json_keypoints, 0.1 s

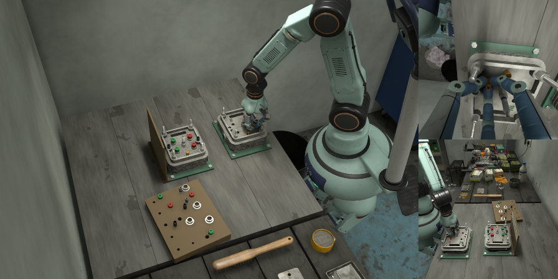R 212 -201 79, -3 3 -100, 91 -41 -4, 6, tips 0 -11 146, 10 6 146, -10 6 146. Base. Camera 791 884 1287, -24 -64 -73, -94 34 1
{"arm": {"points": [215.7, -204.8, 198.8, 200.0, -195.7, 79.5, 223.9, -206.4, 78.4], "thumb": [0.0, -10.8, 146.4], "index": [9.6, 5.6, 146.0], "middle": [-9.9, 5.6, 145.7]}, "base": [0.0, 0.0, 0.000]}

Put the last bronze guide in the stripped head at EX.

{"arm": {"points": [215.6, -204.7, 198.8, 202.7, -196.9, 79.3, 220.9, -205.1, 78.5], "thumb": [0.0, -11.8, 146.4], "index": [10.6, 6.6, 146.0], "middle": [-10.9, 6.6, 145.7]}, "base": [-0.1, 0.0, 0.000]}
